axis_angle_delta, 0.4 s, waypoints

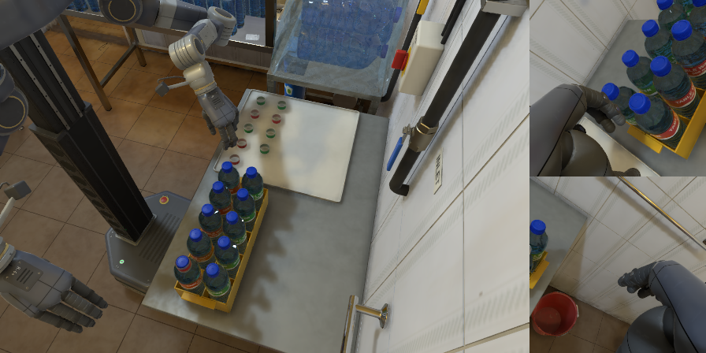R 400 -431 358, 0 0 -100, 100 0 0, 96, tips 15 -12 123, 21 106 124, 4 106 125, -13 107 122, -28 104 102. L 418 74 249, 1 -1 -100, -91 42 -1, 50, tips 15 -14 124, 23 -79 125, 6 -79 125, -9 -40 66, -21 -39 60. Base. Camera 790 -457 995, -23 51 -83, 92 40 -1

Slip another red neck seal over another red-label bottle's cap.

right position: 0.0 0.1 0.0; rotation: -0.91 -0.42 -0.06 0.1
left position: -1.7 7.5 -5.4; rotation: 0.03 0.08 1.00 7.2; gripper: 4.9; thumb: 0.0 0.0 0.0; index: 0.0 0.0 0.0; middle: 0.0 0.0 0.0; ring: 0.0 0.0 0.0; little: 0.0 0.0 0.0
base: 0.0 0.0 0.0
